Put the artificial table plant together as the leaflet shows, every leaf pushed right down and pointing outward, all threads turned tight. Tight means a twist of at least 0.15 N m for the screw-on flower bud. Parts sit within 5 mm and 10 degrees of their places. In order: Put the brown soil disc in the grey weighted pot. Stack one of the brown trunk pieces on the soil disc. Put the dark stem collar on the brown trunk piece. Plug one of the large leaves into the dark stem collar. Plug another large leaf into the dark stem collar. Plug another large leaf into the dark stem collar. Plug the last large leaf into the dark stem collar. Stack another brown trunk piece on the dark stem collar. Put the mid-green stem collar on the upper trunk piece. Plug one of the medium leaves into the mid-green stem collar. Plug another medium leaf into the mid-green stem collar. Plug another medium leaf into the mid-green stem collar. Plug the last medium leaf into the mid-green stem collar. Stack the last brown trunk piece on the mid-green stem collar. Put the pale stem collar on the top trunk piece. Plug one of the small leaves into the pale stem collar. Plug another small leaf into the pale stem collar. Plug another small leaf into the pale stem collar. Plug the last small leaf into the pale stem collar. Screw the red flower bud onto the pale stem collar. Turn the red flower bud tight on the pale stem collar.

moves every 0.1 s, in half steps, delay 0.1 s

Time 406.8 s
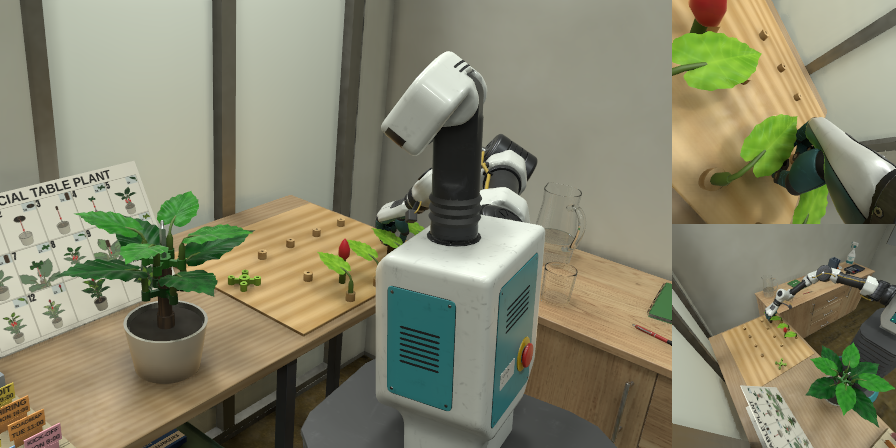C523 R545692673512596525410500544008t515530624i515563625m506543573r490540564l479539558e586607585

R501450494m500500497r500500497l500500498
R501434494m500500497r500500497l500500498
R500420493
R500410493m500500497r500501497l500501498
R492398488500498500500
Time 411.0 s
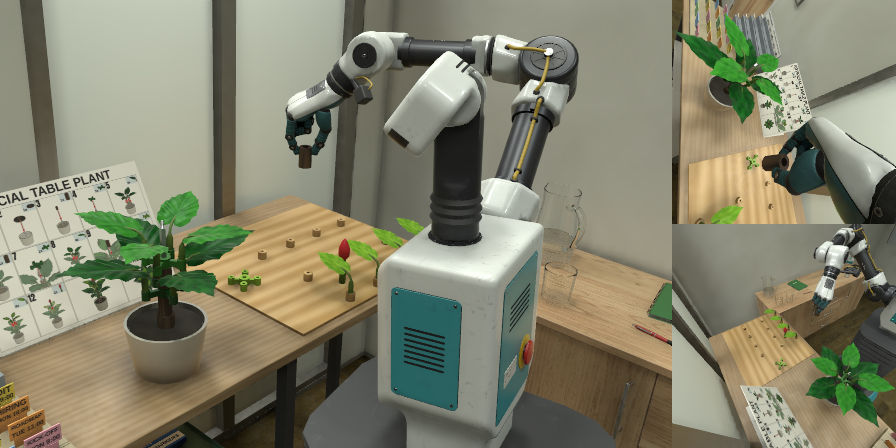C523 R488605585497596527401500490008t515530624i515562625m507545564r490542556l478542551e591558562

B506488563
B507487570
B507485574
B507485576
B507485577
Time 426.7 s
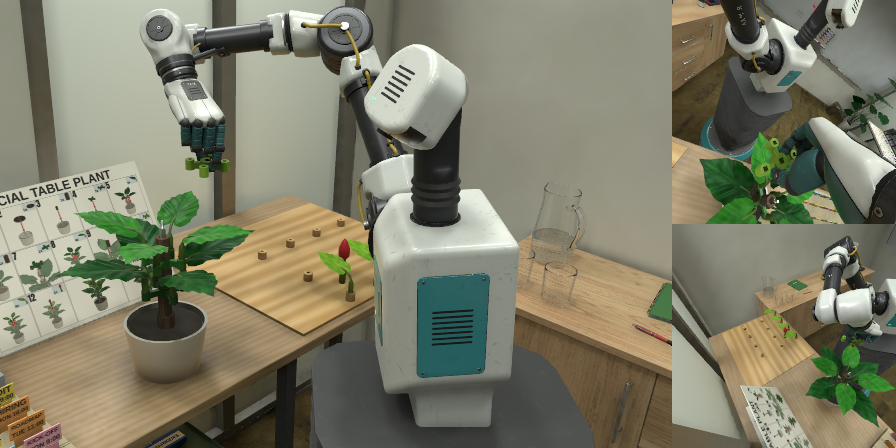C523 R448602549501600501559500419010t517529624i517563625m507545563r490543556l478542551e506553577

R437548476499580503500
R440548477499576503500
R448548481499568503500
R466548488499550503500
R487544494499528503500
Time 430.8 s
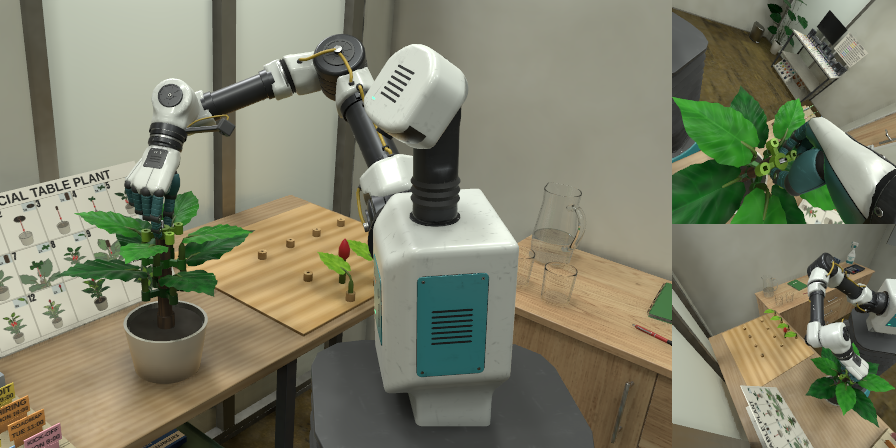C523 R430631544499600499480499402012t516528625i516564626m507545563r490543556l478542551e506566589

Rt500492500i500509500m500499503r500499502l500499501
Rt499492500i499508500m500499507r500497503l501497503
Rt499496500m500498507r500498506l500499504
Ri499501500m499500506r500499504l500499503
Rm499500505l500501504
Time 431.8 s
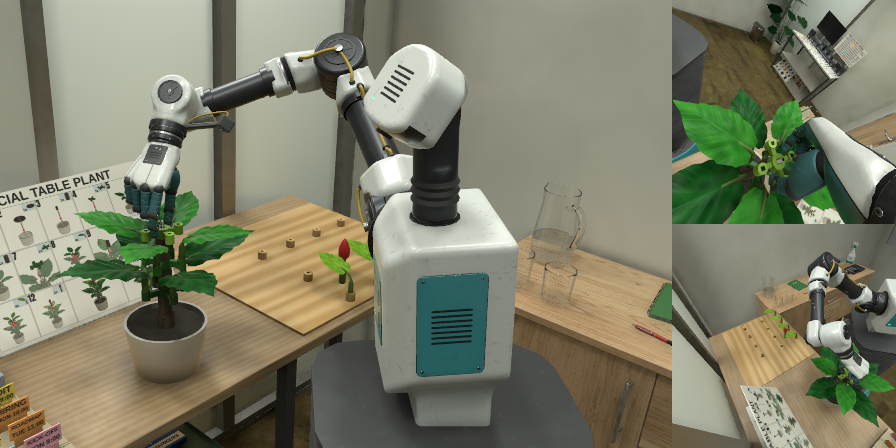C523 R430629544498600499480499402023t516520624i515574626m506543574r490540564l479539559e506566589

R499422503500504500500r500500502
R490410514500508500500
R477428531500516500500
R465470549500526500500
R462508552500528500500
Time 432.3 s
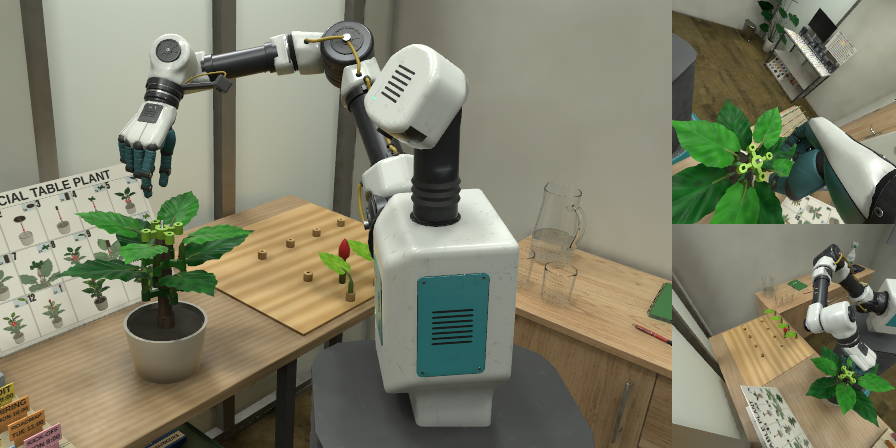C523 R428612547498600500475499403023t516520624i515574626m506543574r490540566l479539560e508560585

R470520545500524500500
R484514527500514500500
hold
hold
R502496496
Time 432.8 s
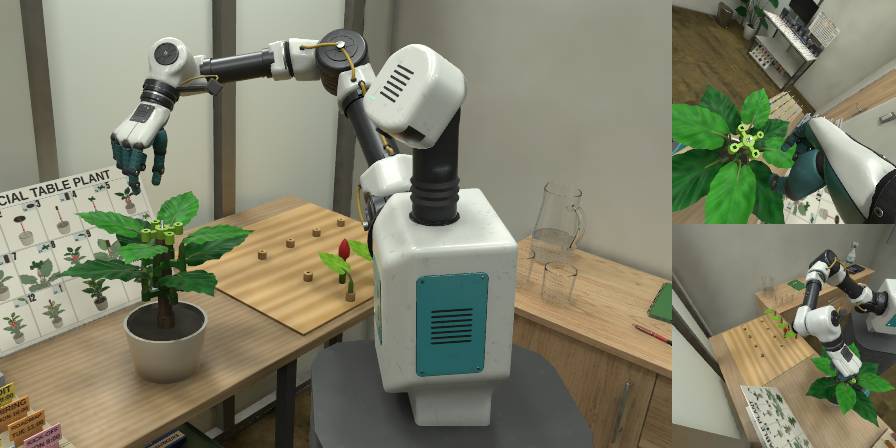C523 R421615556499600499459499409023t516520624i515574626m506543574r490540566l479539560e507564588

hold
hold
B499502494
B497505482
B496509468
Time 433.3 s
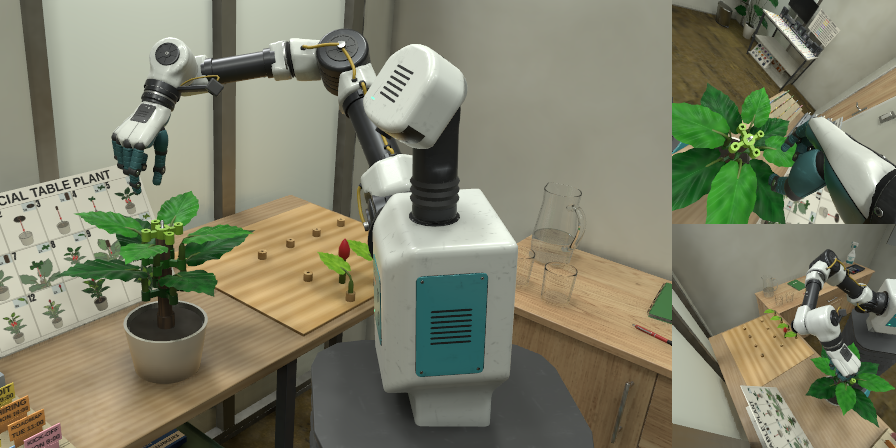C523 R422616557499600499458499409023t516520624i515574626m506543574r490540566l479539560e507564588

B494512456
B493515446
B492518437
B491520430
B490521426
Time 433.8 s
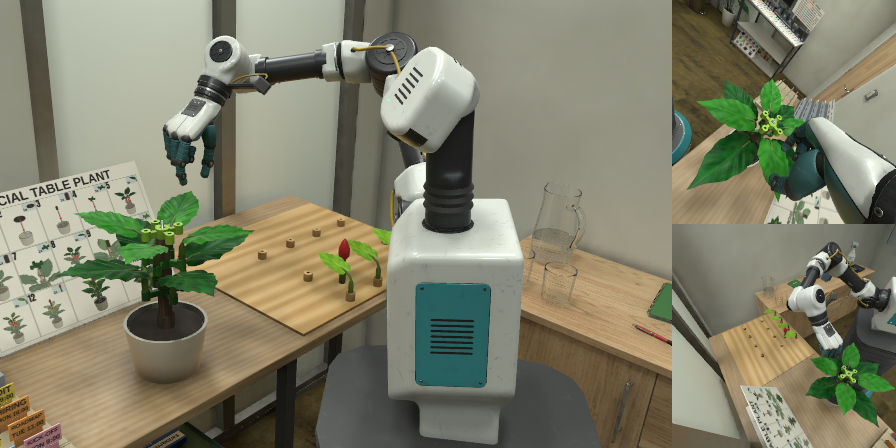C523 R443615571498600500442499419023t516520624i515574626m506543574r490540566l479539560e530563586

B490521423
B491521423
B491521426
B491520431
B492518438
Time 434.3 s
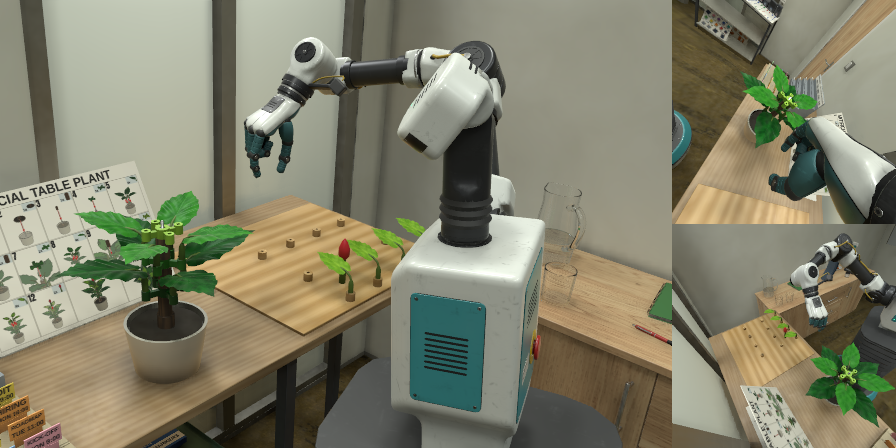C523 R476615585498600500422499438023t516520624i515574626m506543574r490540566l479539560e563564575

B493515447
B495511459
B496507472
R498498501 B498504484
hold
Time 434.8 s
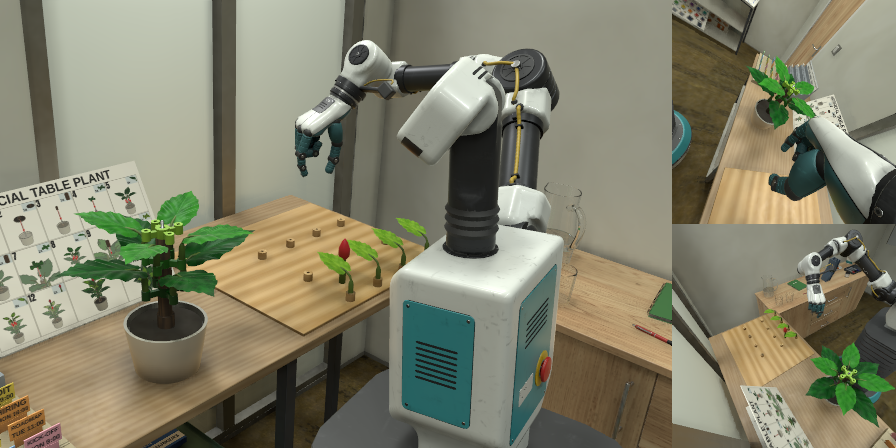C523 R497615588498600500413499451023t516520624i515574626m506543574r490540566l479539560e583564563

hold
hold
hold
hold
hold
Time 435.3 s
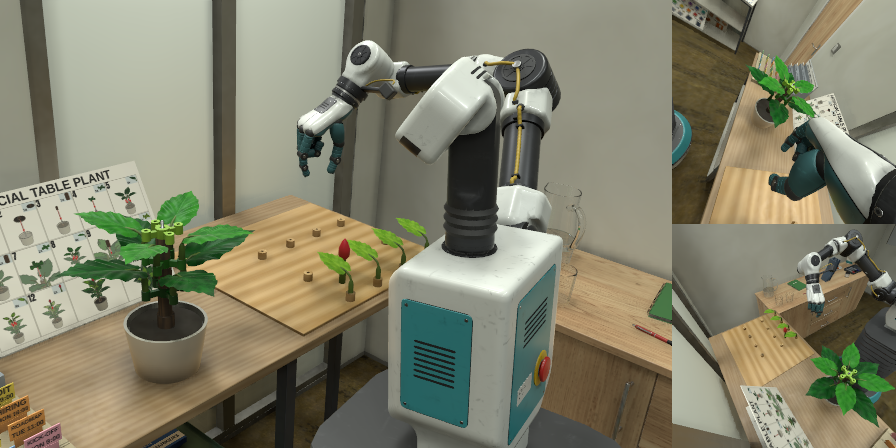C523 R497615588498600500413499451023t516520624i515574626m506543574r490540566l479539560e584564562

hold
hold
R506506513500506500500
R513518532500514500500
R524536560500528500500
R533548581500538500500
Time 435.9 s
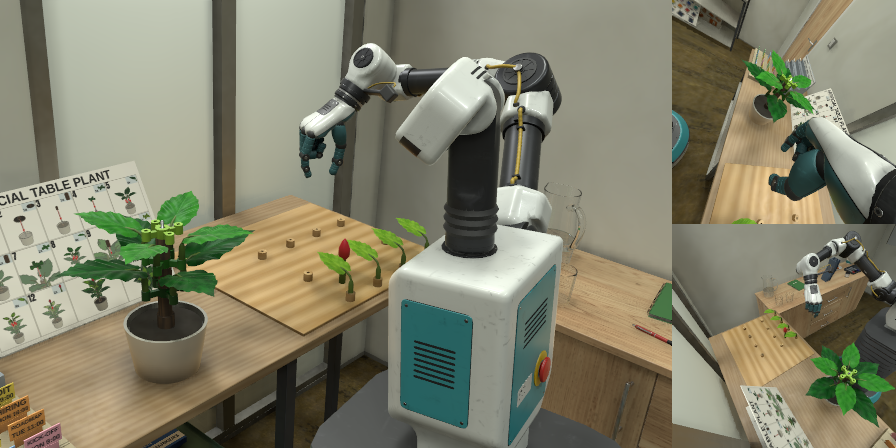C523 R498617591498600500411499455023t516520624i515574626m506543574r490540566l479539560e585565563

R539560603502546499500
R544568614501552497500
R546572620501554497500
R546578617501554497500
R539592603502548499500
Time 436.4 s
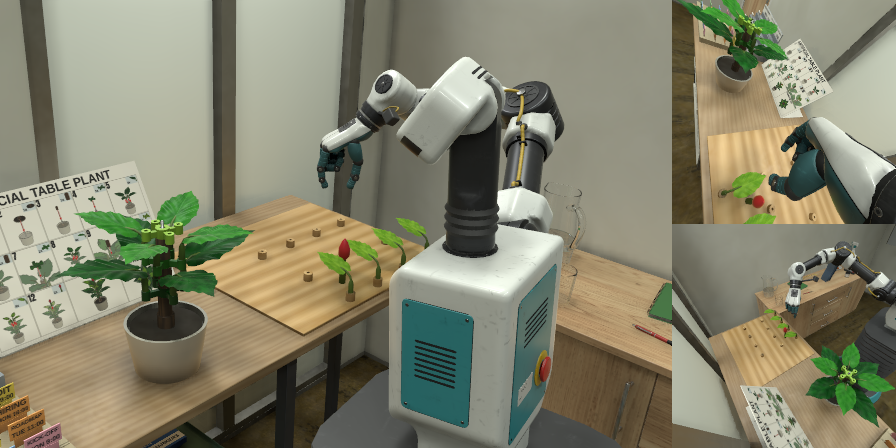C523 R508634619499600500400499495023t516520624i515574626m506543574r490540566l479539560e590578570

R533608581502538499500
R520616546502522499500
R509614518502510499500
R502592499
R500564496
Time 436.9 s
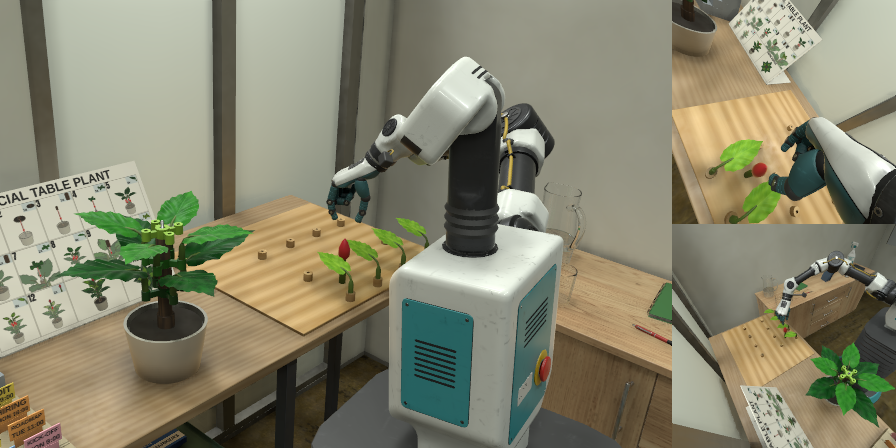C523 R514661633500600499402501518023t516520624i515574626m506543574r490540566l479539560e588590575

R500528496
hold
R501498494
hold
hold
hold
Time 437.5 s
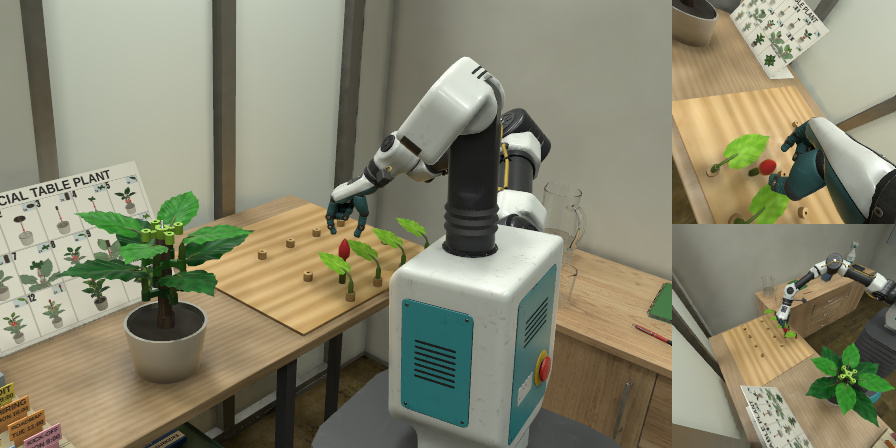C523 R513667633500600500402500518023t516520624i515574626m506543574r490540566l479539560e587593576

hold
R502494496
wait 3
R502516496
R502538496501500502500
R502554496
R501550497
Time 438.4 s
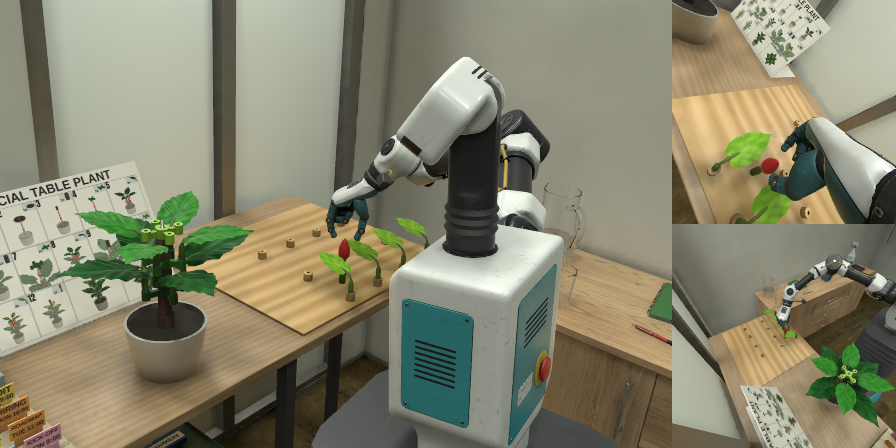C523 R514671633500600500402500518023t516520624i515574626m506543574r490540566l479539560e587594576

R501532497
hold
hold
R502494496
hold
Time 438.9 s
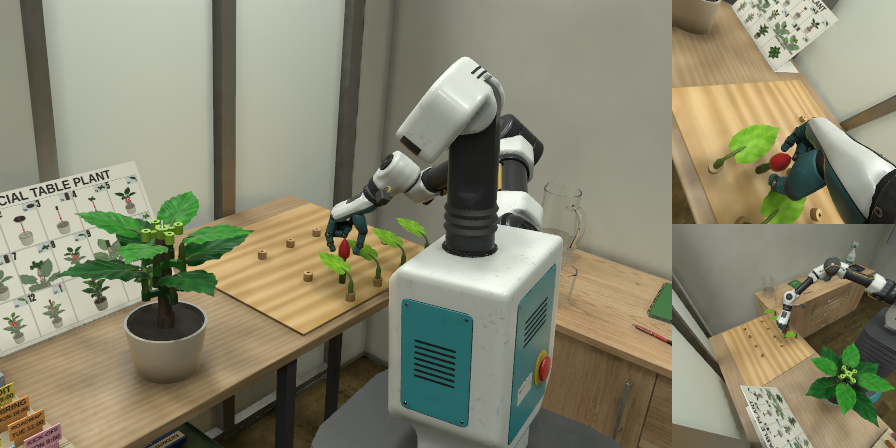C523 R514678633500600500402500518023t516520624i515574626m506543574r490540566l479539560e585596577

hold
Rt500505500i500493500
hold
Rt499505500i499493500
Rt499504500i500493500
Rt499504500i500493500
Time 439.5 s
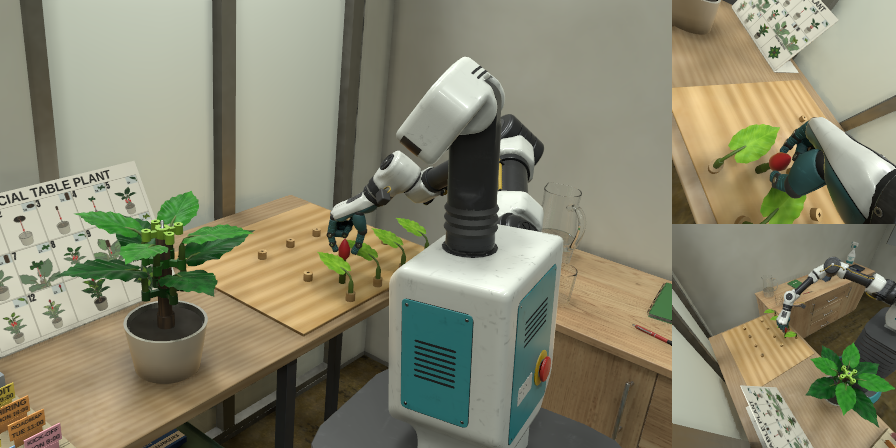C523 R514678633500600500402500518015t515525624i515567626m506543574r490540566l479539560e585596577

Rt500501500i500496499
Rt501509498i501490497m500500499r500500499l500500499
Rt502518494i503482493m500500497r500500497l500500497
R502492496t503525492i504478491l501500497
R500478496m500500497r500500497
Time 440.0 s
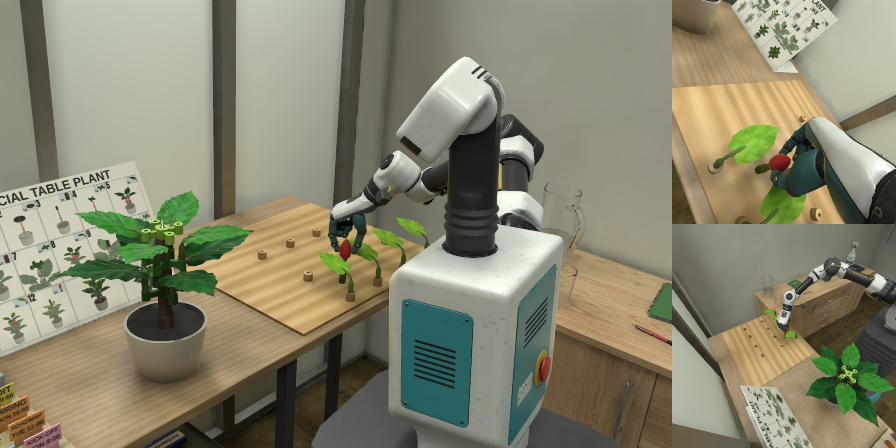C523 R514678633500600500402499518012t515526624i515563626m506543573r490540565l479539558e585596577

R500460496i504478491m500500497r500500497l501501497
R500430496m500500497
R502404496i504478492m500500497r500500497l500500498
R498374494m500500497r500500497l500500498
R490366488500498500500
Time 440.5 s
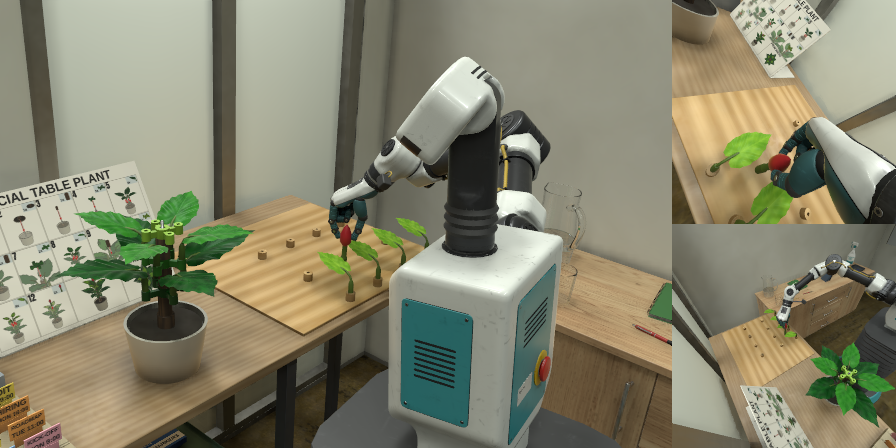C523 R513667633499600500402499518011t515527624i516562625m506544568r491540560l479540554e588593576

R452394466499488498500m500500497r499501498l500501498
R416444442499476498500
R388502424499470498500
R383538420500472500500i502477491m500501498r500501499l500501499
R396568426500476500500
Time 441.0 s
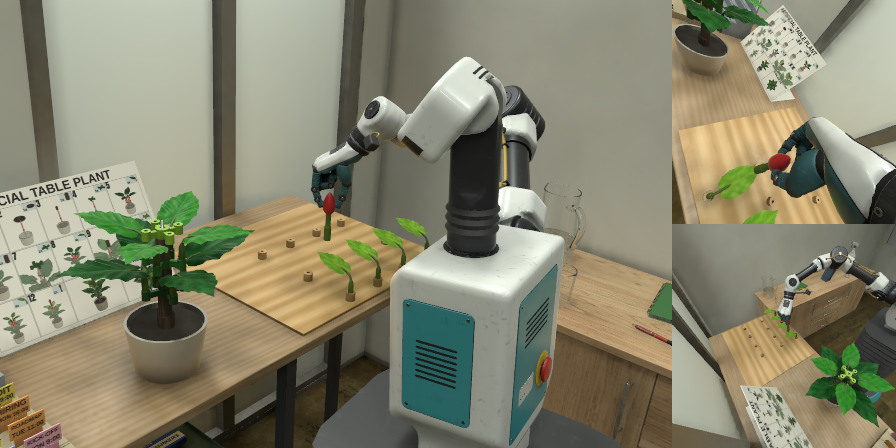C523 R503648626500600500400500508011t515527624i518563626m506544564r490541557l479540552e580581573

R417584437501482502500
R453590459t504524492r500502499l500501500
R483584480499496503500
R500572496
R502554499501500502500
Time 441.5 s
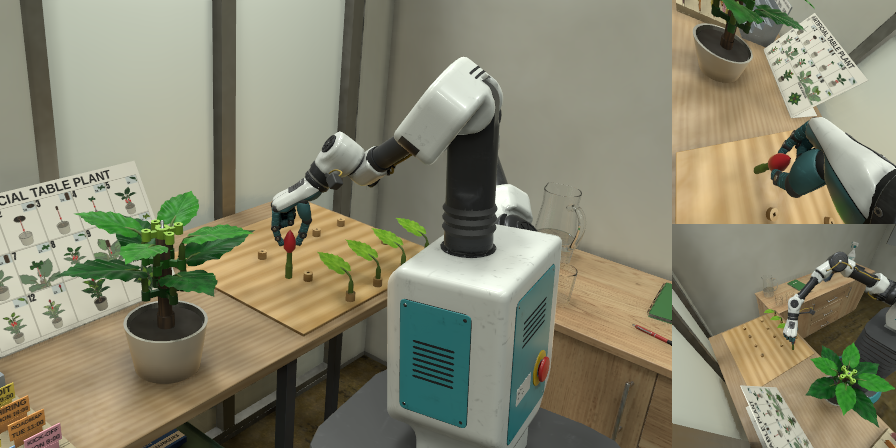C523 R482668612501600500400501492012t515527624i517563626m506545562r490543556l478542551e562581574

R502530499
hold
R502498496
hold
hold
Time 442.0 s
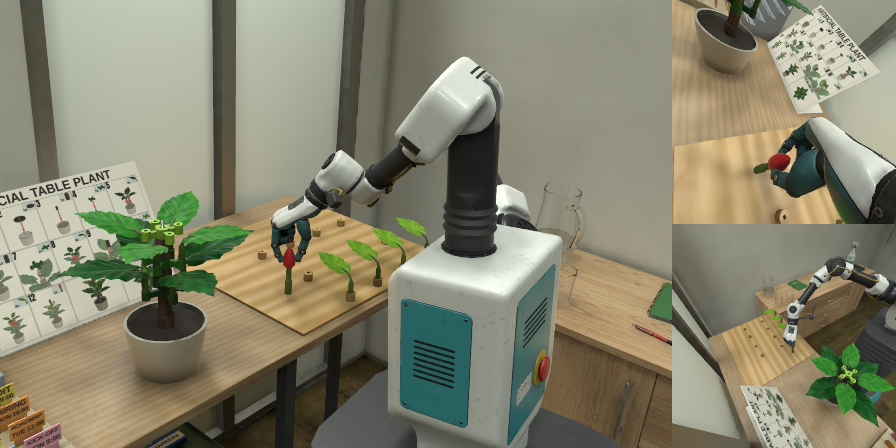C523 R483676613500600500400500492011t516527624i517563626m506545562r490543556l478542551e560585575

R501498497t505523492
R499502498503500501500
R496506498
R496508498504500500500
R499506498
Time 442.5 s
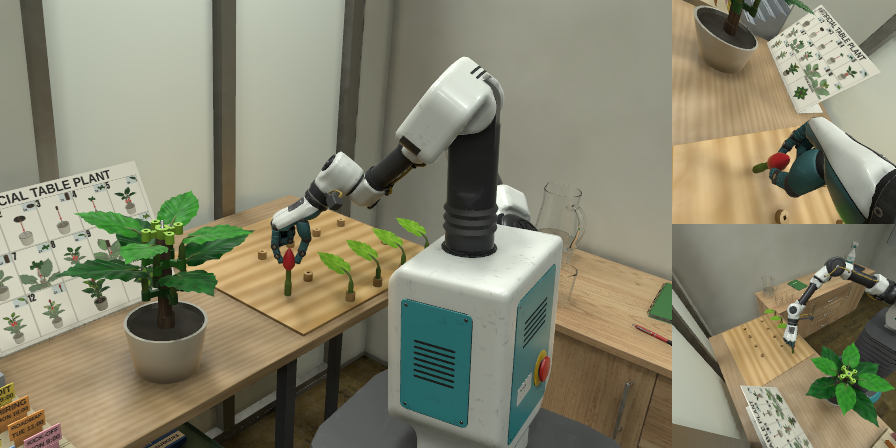C523 R482676613500600501400500492011t518527624i517563626m506545562r490543556l478542551e559585575

R501506497503500501500t501523493
R501504497
R501502497
hold
R501496497
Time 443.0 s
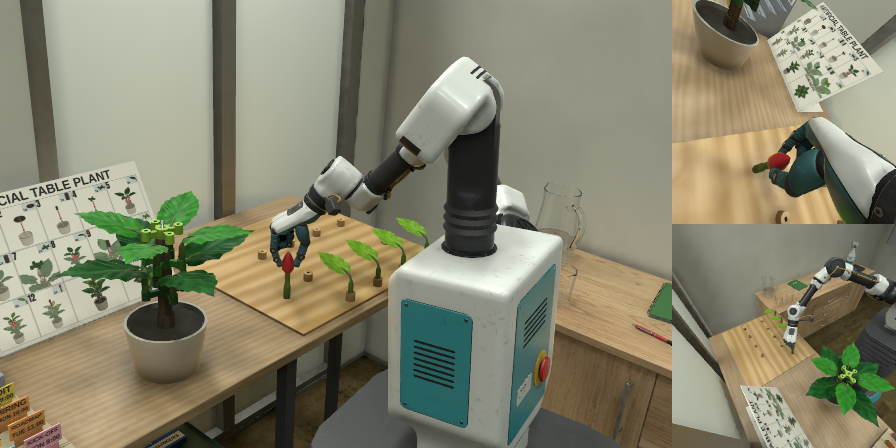C523 R482679613499600503400500493012t518527624i517563626m506545562r490543556l478542551e558585575

hold
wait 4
Rt500520494i501480493
R502496496t500508498i500491498
Rt500499500i501501500
Rt500497500i501502500
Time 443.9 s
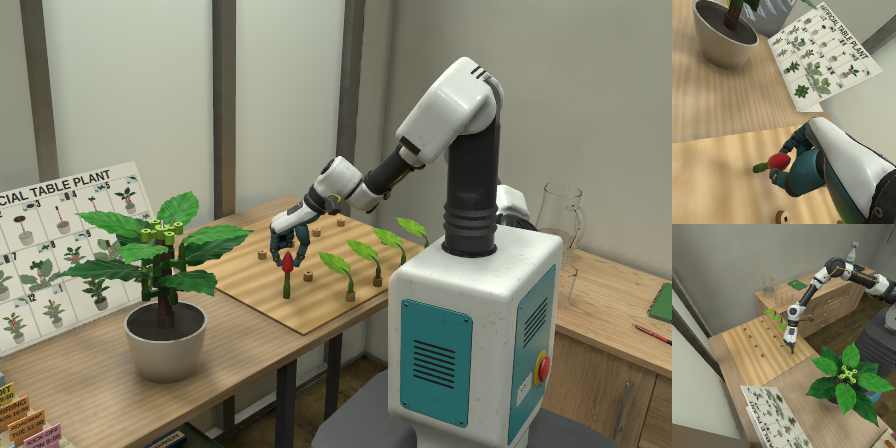C523 R482679613500600503400500493012t518527624i515563626m506545562r490543556l478542551e558585575

Rt500495500i501504500
Rt499492500i500510499m500499504r500498503l501498502
Rt498494500i499508499m500499506r500499503l500499503
Rt498498500m500500506r500498506l501498505
Rt498501500m500500506r500500504l500499504
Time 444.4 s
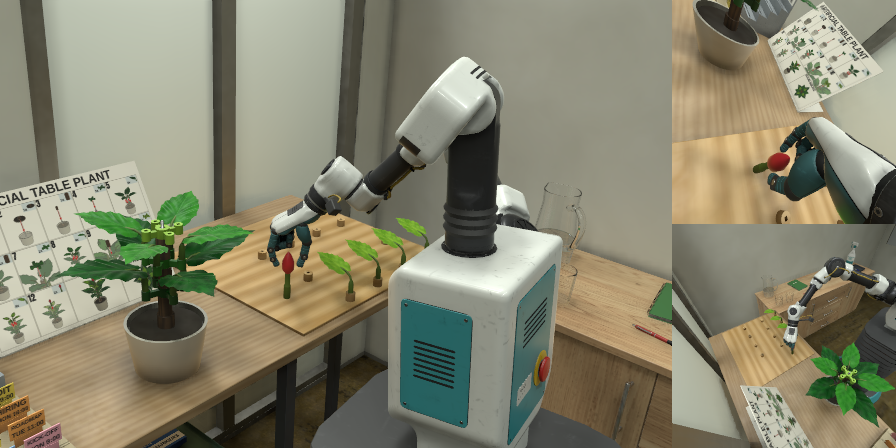C523 R482679613499600503400500493024t517519624i517573625m506544566r490542558l478541553e558585575

R501484497i499500500m500500506r500499502
R501468497r500500502l500500502
R501446497
R501432497r500500502l500500502
R501434497r500500502
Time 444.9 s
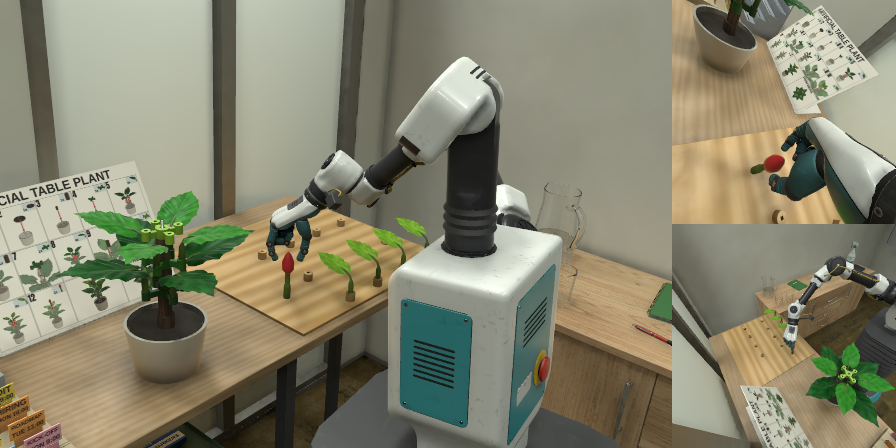C523 R482674613499600503400500493024t515520624i515574625m506544574r490541563l478540558e560584575

R501446497i500499500
R501466497l501500501
Rr500499501
hold
hold
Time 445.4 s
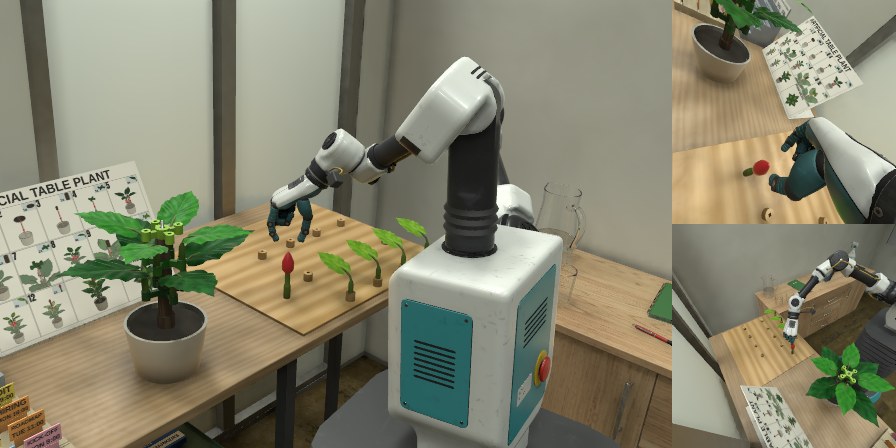C523 R482664613499600503400500493024t515520624i515573625m506544574r490541565l479539559e563580573

R513492501503488501500t500490500i500510500
R528486506507476500500t500486500i500514500
R550480515514458503500
R568480521518442505500
R582498524520430509500
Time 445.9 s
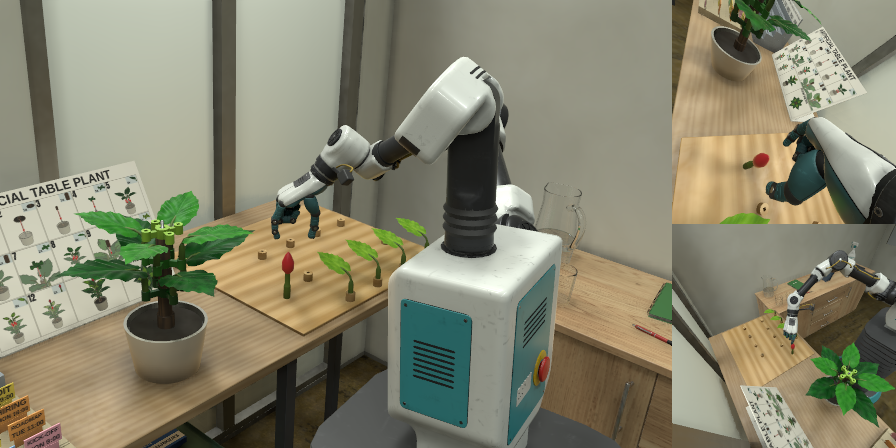C523 R487662615498600507402500478042t515508624i515586625m506544574r490540566l479540560e567581574

R588520522521428510500
R586544516519432512500
R578558514516440511500
R552562507509460506500
R522552500
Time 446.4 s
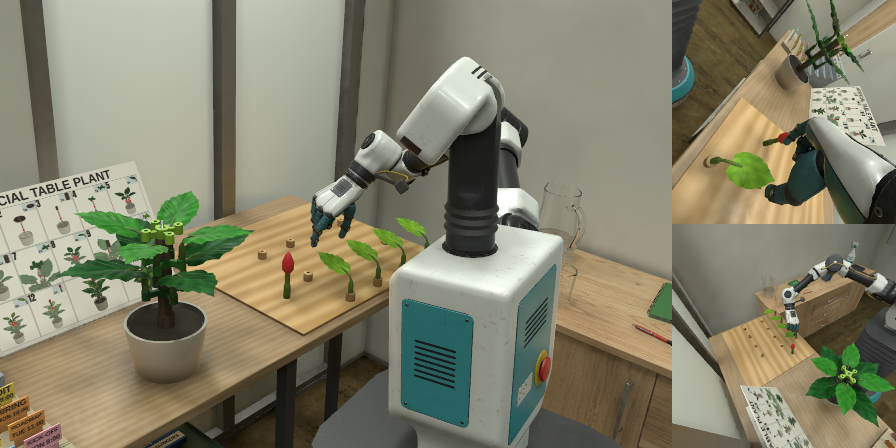C523 R506668621482597518429500429044t515506624i515587625m506544574r490540566l479540560e577590577

R502530496
R500510496
hold
hold
hold
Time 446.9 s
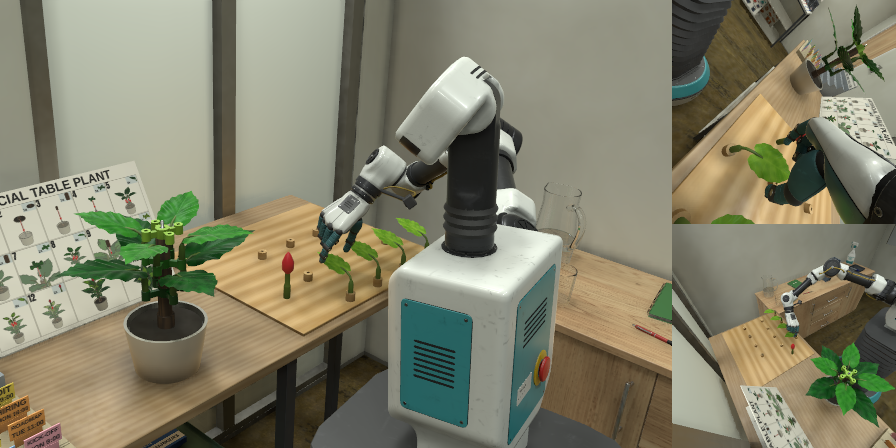C523 R508676621479596518435500424044t515506624i515587625m506544574r490540566l479540560e575594578

R501514497501500502500
R501532497
R501544497
R501542497
R501526497
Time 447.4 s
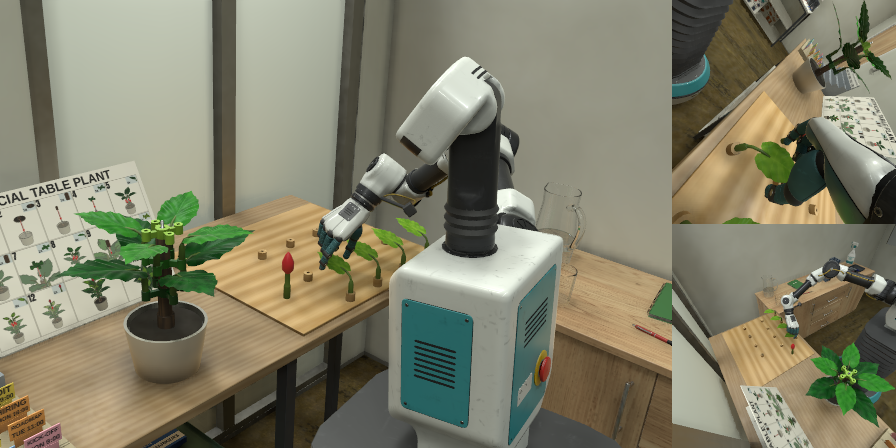C523 R508682621479596518435499424044t515506624i515587625m506544574r490540566l479540560e573596579

hold
hold
R502496496
hold
hold
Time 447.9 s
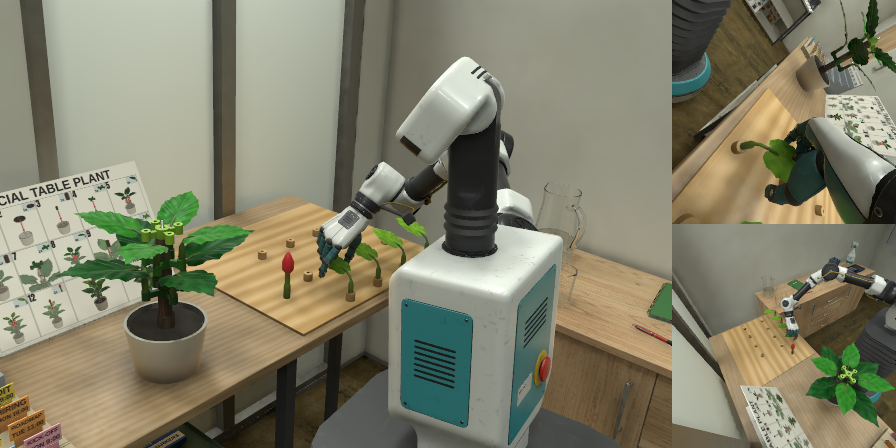C523 R508685621479596518435500424044t515506624i515587625m506544574r490540566l479540560e572597579

Rt500507500i500493500
Rt500513500i500487500
Rt500512500i500487500
Rt500510500i500488500
Rt500508500i500496500
Rt500505500i500501500
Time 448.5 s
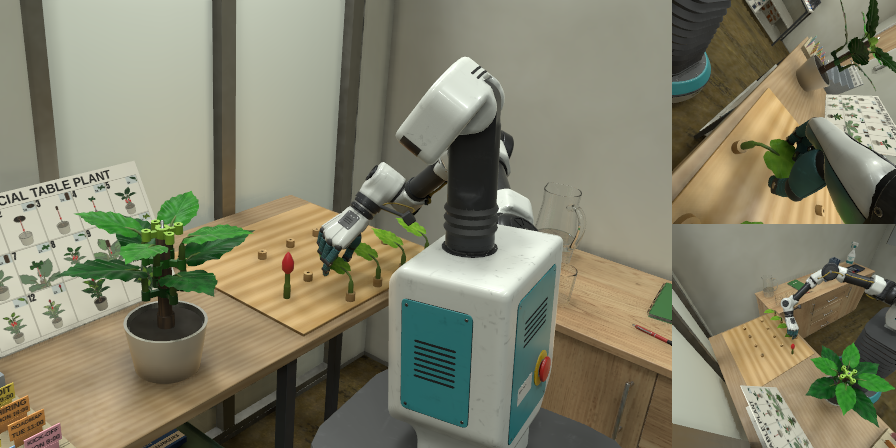C523 R508685622479596518435500424026t515518624i515574625m506544574r490540566l479540560e572597579

Rt500500499i500496499l500500499
Rt501502499i501491499m500500497r500500497l500500497
Ri501491499
R501490497t501506499m500500497r500500497l501500497
R501486497t500507499m500500497r500500497
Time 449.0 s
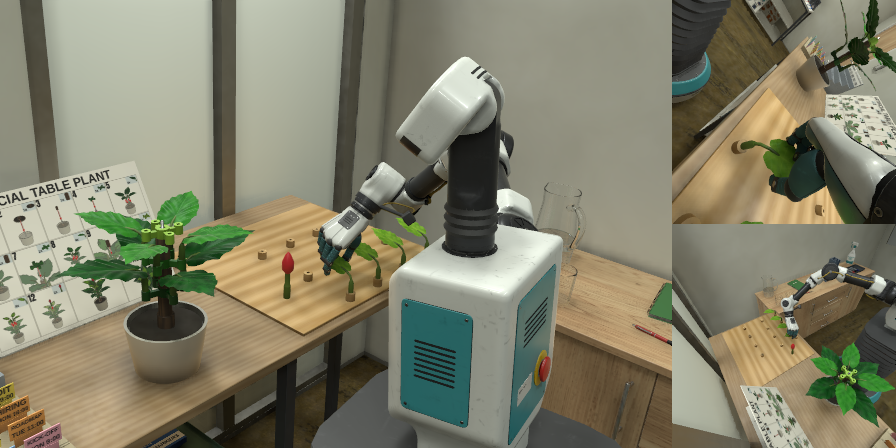C523 R508685622479596518435500424022t515520624i516569625m506544571r490540564l479540557e572597579

R501482497t500507499i500495499m500500497r500500497l500500498
R500484496m500500497r500500497l500500498
R500486496i500494499m500500497l500500498
hold
R502496496m500501498r499501499l500501499
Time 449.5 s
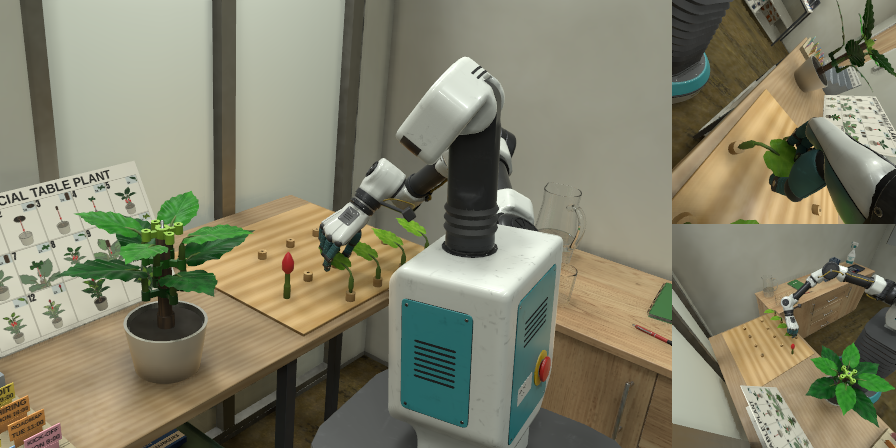C523 R508683622479596518435500424021t515521624i515569625m506544567r491540560l479540554e572596579

hold
hold
Rm500500499r500501499l500501499
R501492497
R501478497
R501460497
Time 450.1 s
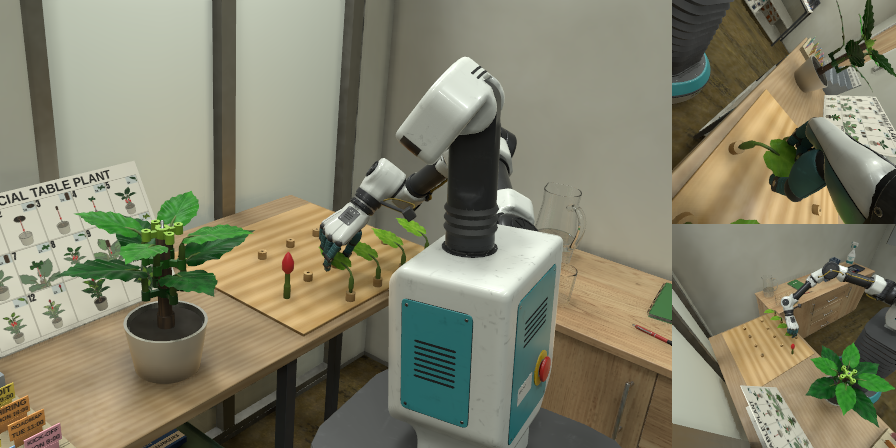C523 R508683621479596518435500424021t515521624i515569625m506545565r490541558l478541552e573596579

R500432496
R500406493
R501378483500492500500
R504362469500484500500
R505354452500474500500
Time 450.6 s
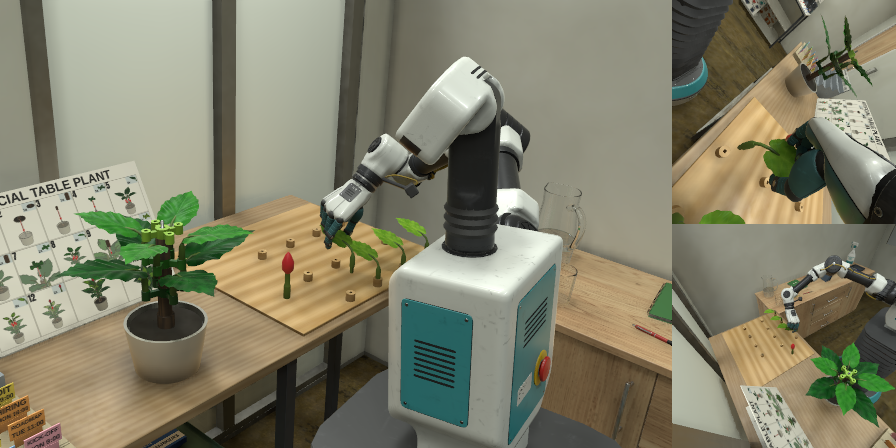C523 R508666621478596518436500423021t515521624i515569625m506545564r490541558l478541552e578590577

R504356438501466502500
R504358431501462502500
R504360429500460500500
R506360427500462500500
R503362427498462501500
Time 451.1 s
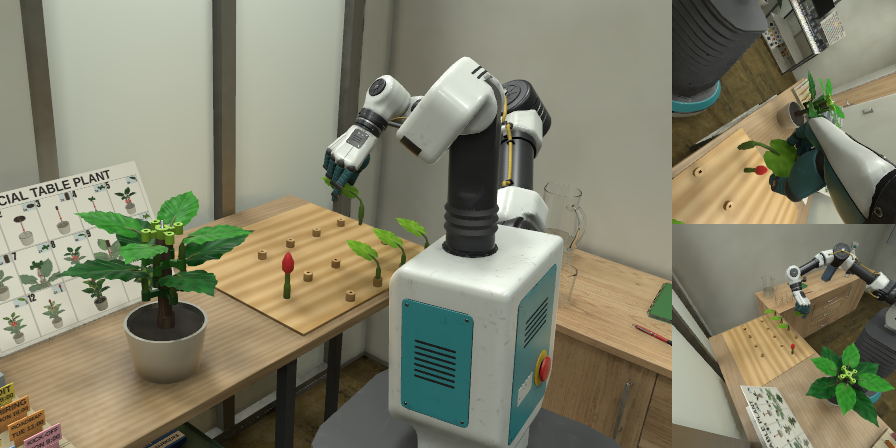C523 R509632607473595513458500409021t515521624i515569625m506545564r490541558l478541552e584577571

R504370431499466503500
R504384438499470503500
R502410451498476501500
R502436466498484501500
R500466481500492500500t499505499r500501499
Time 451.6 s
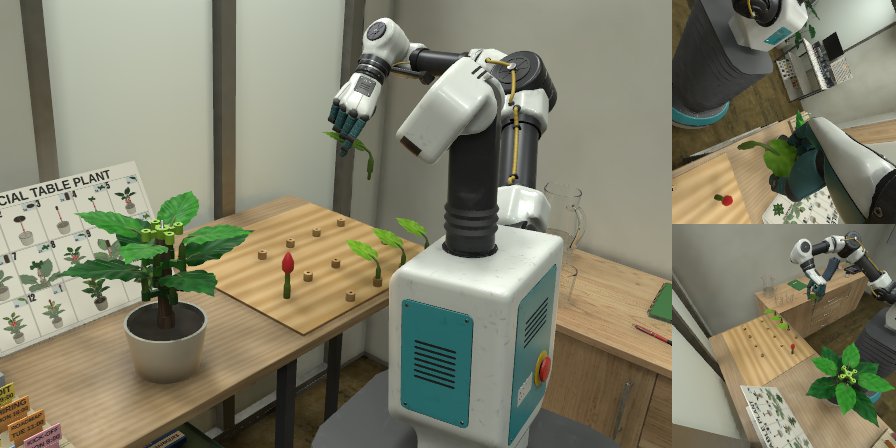C523 R510604592469595506483500401021t515521624i515569625m506545564r490541558l478541552e582564563

R500486493500496500500
R500496496
hold
hold
B500500503
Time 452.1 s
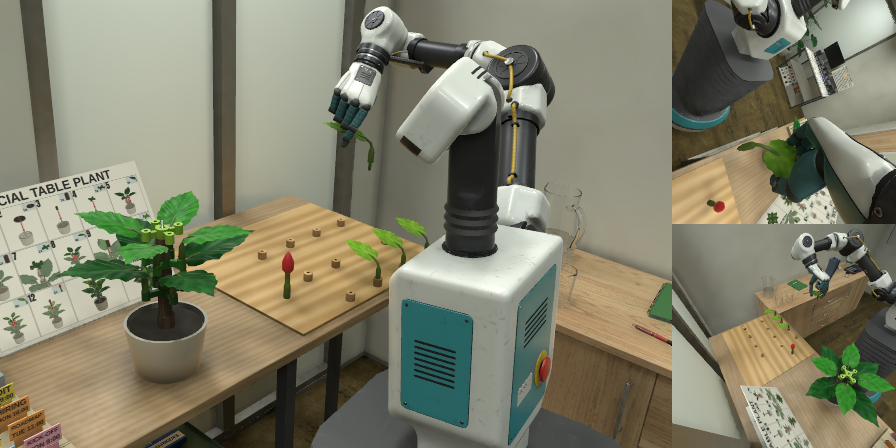C523 R510600590469595504487500401021t514520623i515569625m506545564r490542557l478541552e581562562

B501499510
B503498521
B504497533
Rt501506500 B505497544
R499498498 B506496554
